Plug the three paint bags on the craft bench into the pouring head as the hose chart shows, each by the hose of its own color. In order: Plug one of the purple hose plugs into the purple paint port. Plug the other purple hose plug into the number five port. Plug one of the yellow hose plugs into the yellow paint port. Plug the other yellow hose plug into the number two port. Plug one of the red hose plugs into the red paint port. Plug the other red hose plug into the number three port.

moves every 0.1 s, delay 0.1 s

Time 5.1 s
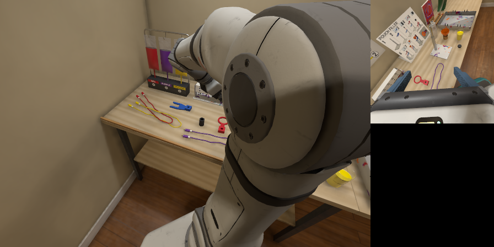C544 R542583371573566518509516402110e519515274

hold
B500500503
B500500512
B500500526
B500500542
R499500500 B500500557
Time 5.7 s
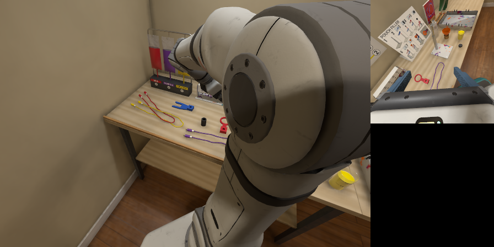C544 R542583371573566518509516402110e519515274

R499500500 B500501571
R499500500 B500501582
B501501594
R499500500 B501501604
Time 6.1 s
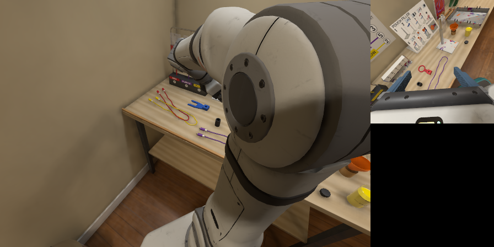C544 R542583371573566518509516402110e519515275

R499500500500499500500 B501501610
B500501611
B501503611
B501503609
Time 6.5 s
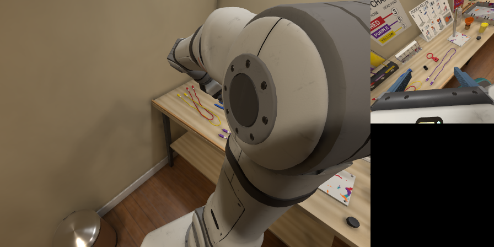C544 R542583371573566518510516402110e519515274

B500502603
B501505593
B500504580
B498502566
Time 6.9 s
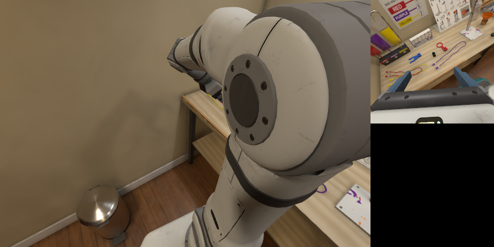C545 R542584371573566518510515402110e521515273

B499505551
R496501502 B499505535
R502500500500501500500 B499504522
R504499499 B506505512
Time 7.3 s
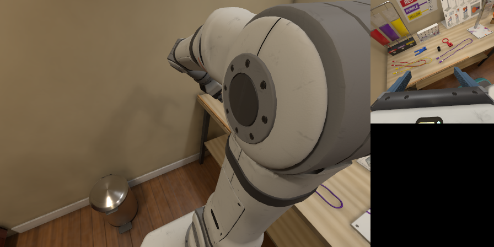C544 R542583371573566518510516402110e519515274

R499500501 B517505507
B528504499
B537502492
B542502489
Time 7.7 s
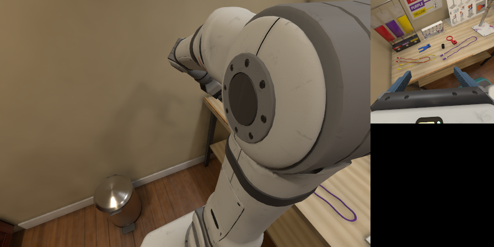C544 R542583371573566518509516402110e520515273

B544501489
B542501489
B537501489
B528500489
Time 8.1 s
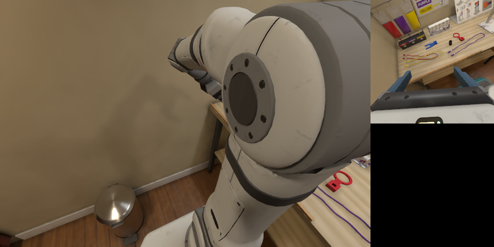C544 R543583371573566517509516402110e519515274

B517500489
B506500487
B501500482
B500500475
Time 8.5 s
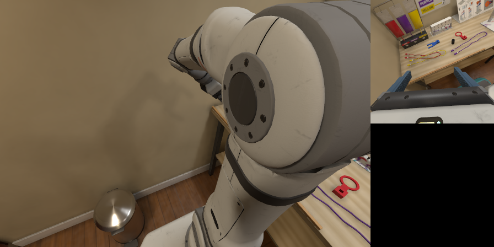C544 R543583371573566517509516402110e519515274

R501501501 B500500464
B499500451
B499499439
B500499428
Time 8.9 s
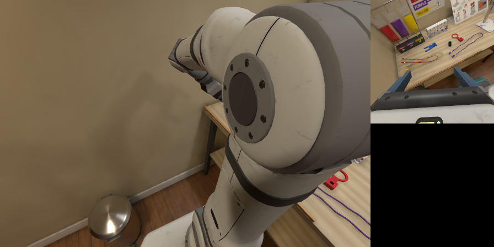C544 R543583371573566518509516402110e519515274

B500500417
R500500499 B500500406
R501500499 B500499397
B500499390
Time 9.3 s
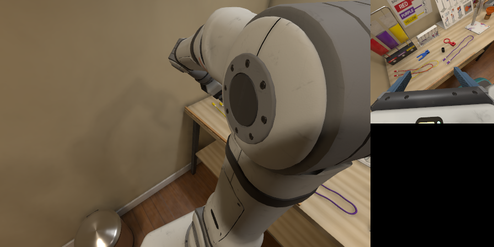C544 R543583371573566518509516402110e519515274

R501500500500501500500 B500499386
B501498386
B501498383
B500499385
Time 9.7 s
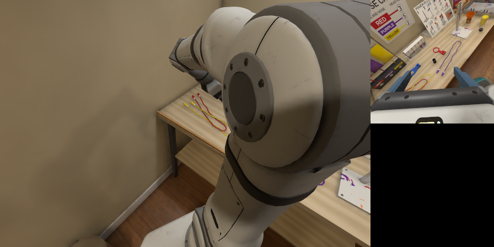C545 R543584370573566517509515402110e519515274

R499498497 B501498390
B502496397
B500500407
B501497416
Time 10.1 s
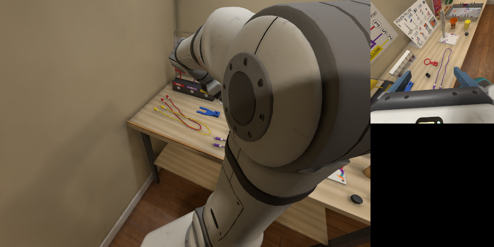C545 R543584370573566517509515402110e519515274

B502495427
B499498440
R497497495 B499496452
R500500501500499500500 B500495467
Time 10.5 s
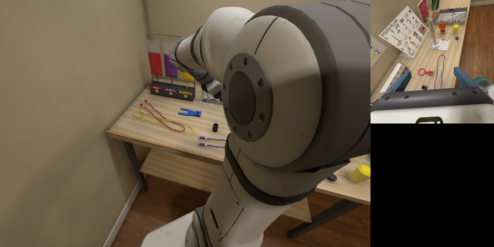C544 R543583371573566517509516402110e519515275

R500502503
R498499498
hold
hold
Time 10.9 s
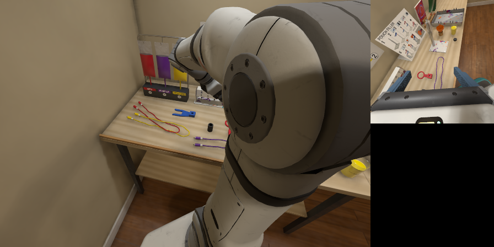C544 R543583371573566518509516402110e519515274

R499500500
hold
hold
hold
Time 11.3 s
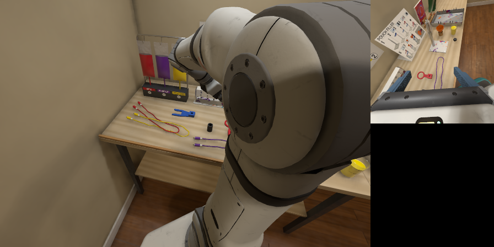C544 R543583371573566518509516402110e519515274

R500504501499496499460 B500500500
R499508502498491498460
R498511503497488498460
R499512503497485497460
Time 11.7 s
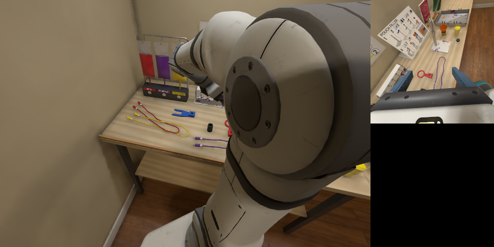C544 R542586371573565522518513403097e520515273

R499513503496483497460
R498513504496482497460
R498513504496482497460
R498513503497482497460
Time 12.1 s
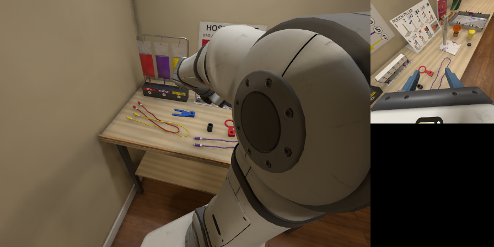C544 R542592373567563539546505411056e521515268

R498512503497482496468
R497512503496482496500
R497512503496482496500
R497512503496482496500
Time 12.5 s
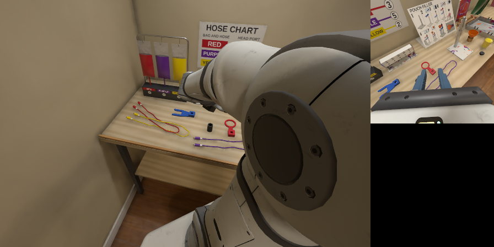C544 R540598375558562552568497427024e521516264

R497512503496482497500
R497512503496482497500
R497512502496482496500
R497513502495482496500
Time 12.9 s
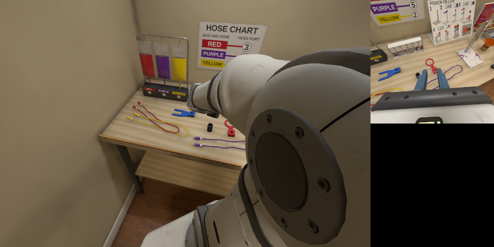C544 R539603376547563561584490446024e521516261

R497513503495482496500
R497512502496483496500
R497512502496483496500
R497513501495482497500
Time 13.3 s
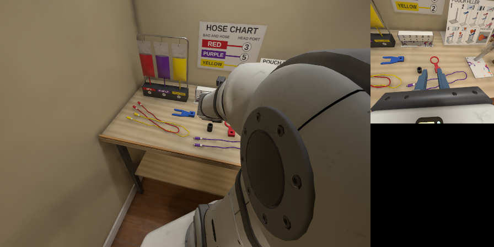C544 R538608377534565568594482471024e519516261

R497513502495482497500
R497513501495482497500
R496513501495482497500
R496513501496482498500
